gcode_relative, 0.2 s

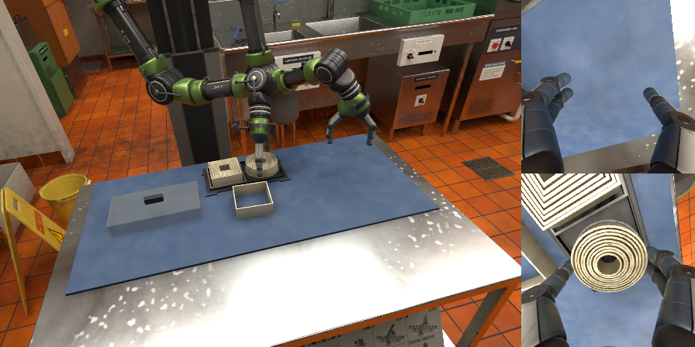R 444 163 49, -1 -1 -100, -94 34 0, 94, tips 0 -55 145, 12 57 147, -12 56 147. L 481 436 95, 0 0 -100, 50 87 0, 101, tips 0 60 145, 12 -59 147, -12 -58 147. Base. Camera 1277 -9 626, -79 16 -59, 24 97 -6

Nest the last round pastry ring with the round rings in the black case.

T1 G91 G1 X0.0 Y0.0 Z0.0 A0.0 B0.0 C0.0 S94.3
T1 M100 (thumb) 0.0 -7.4 -0.6
T1 M100 (index) 0.0 5.5 -0.6
T1 M100 (middle) 0.0 6.2 -0.7
T2 G91 G1 X0.0 Y0.0 Z0.0 A0.0 B0.0 C0.0 S101.5
